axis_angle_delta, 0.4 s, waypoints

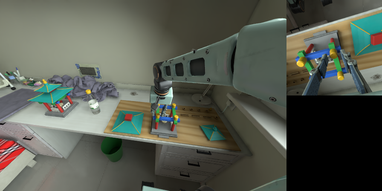R 396 123 184, 21 0 -98, 0 100 0, 40. Base. Camera 6 148 589, 79 12 -59, 15 -99 0

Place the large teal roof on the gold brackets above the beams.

position: 1.1 4.7 3.2; rotation: -0.06 1.00 0.02 3.2; gripper: 6.5
base: 0.0 0.0 0.0
